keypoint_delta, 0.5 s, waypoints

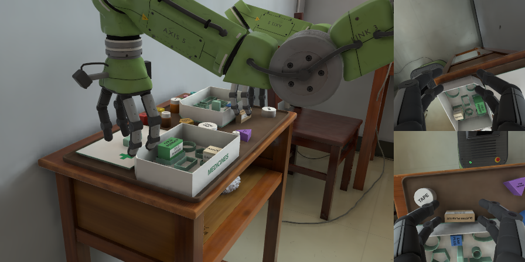R 161 355 1085, 15 98 -10, -55 0 -84, 74, tips 18 -45 147, 18 45 147, -18 45 147, -18 -45 147. L -117 276 646, 0 100 0, -65 0 76, 64, tips 18 40 147, 18 -40 147, -18 -40 146, -18 40 146. Base. Camera 405, 1 37 93, 100 -2 0

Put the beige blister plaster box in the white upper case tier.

R500512499493501493503500509t500505500i500495500m500495500r500505500 L500500500t500500500m500500500r500500500 B500500500
